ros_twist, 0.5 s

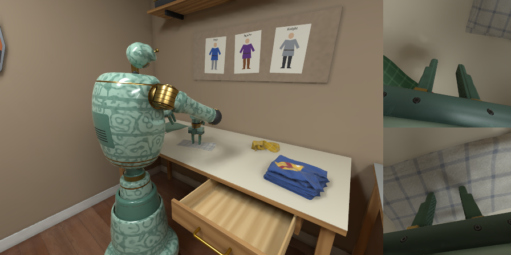R 482 -79 820, 0 -1 -100, 26 -96 1, 41. L 480 159 940, 34 -16 -93, -91 -31 -27, 34. Base. Camera -503 -886 1320, 72 63 -29, 65 -76 -1

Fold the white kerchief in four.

right_twist: {linear: {x: -0.001, y: 0.001, z: -0.015}, angular: {x: 0.00, y: 0.00, z: 0.00}}
right_gripper: {position: 0.041}
left_twist: {linear: {x: 0.000, y: 0.000, z: 0.000}, angular: {x: 0.00, y: 0.00, z: 0.00}}
left_gripper: {position: 0.034}
cmd_vel: {linear: {x: 0.000, y: 0.000}, angular: {z: 0.000}}
